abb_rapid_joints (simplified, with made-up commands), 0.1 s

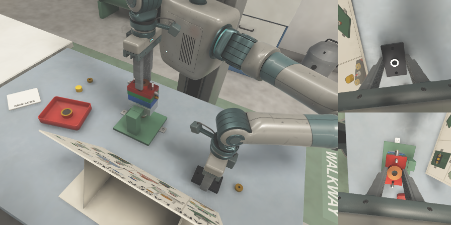R joints 137 3 -106 104 -45 71 -21, 421 96 1050, 0 0 -100, 96 29 0, 39. L joints 121 76 -120 127 -84 86 -23, 439 416 865, 0 0 -100, -95 -30 0, 56. Torso joints 578. Camera 791 497 1495, -54 -41 -73, -68 73 9
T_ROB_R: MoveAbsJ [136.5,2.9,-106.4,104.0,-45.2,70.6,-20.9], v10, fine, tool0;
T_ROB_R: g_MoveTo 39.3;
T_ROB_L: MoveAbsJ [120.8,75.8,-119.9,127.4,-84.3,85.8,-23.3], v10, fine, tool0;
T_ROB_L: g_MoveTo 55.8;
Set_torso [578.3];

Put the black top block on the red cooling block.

T_ROB_R: MoveAbsJ [136.3,2.7,-106.6,104.4,-45.5,70.1,-20.5], v20, fine, tool0;
T_ROB_R: g_MoveTo 29.3;
T_ROB_L: MoveAbsJ [121.0,75.7,-119.7,127.2,-84.0,86.0,-23.4], v10, fine, tool0;
T_ROB_L: g_MoveTo 45.6;
